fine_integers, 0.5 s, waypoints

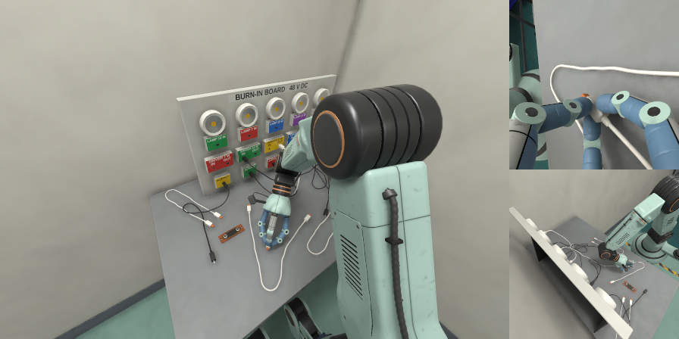R 284 -18 833, -44 56 -70, 45 -54 -71, 8, tips 0 -11 144, 12 4 144, -11 4 144. Base. Head -31 39. Camera 74 165 1344, 66 -41 -63, -52 -85 0
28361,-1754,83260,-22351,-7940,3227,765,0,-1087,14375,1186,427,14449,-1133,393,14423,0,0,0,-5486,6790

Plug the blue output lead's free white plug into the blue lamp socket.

28389,-1757,84166,-22536,-8082,2988,0,0,-287,13878,-637,-172,13330,703,-213,13325,12,-2,2,-5475,6796
